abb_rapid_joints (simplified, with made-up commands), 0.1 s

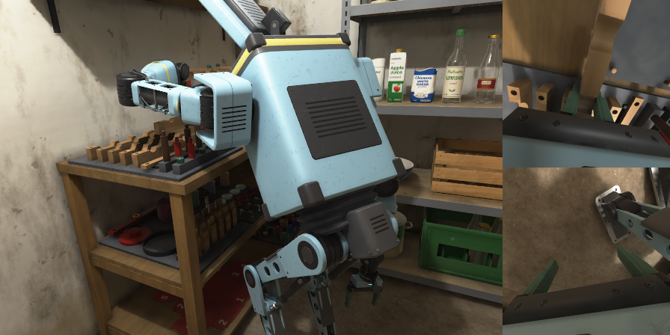R joints 7 14 -34 38 -159 2 -146, -26 -262 228, 6 13 -99, 31 94 15, 110. L joints 133 33 -89 85 97 -97 -6, 582 189 929, 0 0 -100, -84 -54 0, 24. Torso joints 313. Base. Camera -741 610 1172, 83 -46 -32, -50 -87 -4
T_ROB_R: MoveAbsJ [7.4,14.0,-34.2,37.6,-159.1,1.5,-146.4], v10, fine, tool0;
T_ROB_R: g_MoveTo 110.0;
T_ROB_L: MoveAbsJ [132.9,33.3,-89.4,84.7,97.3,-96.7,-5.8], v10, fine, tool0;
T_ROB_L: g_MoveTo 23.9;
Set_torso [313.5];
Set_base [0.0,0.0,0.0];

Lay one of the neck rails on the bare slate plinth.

T_ROB_R: MoveAbsJ [7.2,14.0,-33.9,38.0,-159.2,1.7,-146.5], v20, fine, tool0;
T_ROB_L: MoveAbsJ [133.4,27.9,-89.3,85.9,98.5,-95.9,0.8], v400, fine, tool0;
T_ROB_L: g_MoveTo 1.3;
Set_base [-0.2,0.0,0.0];
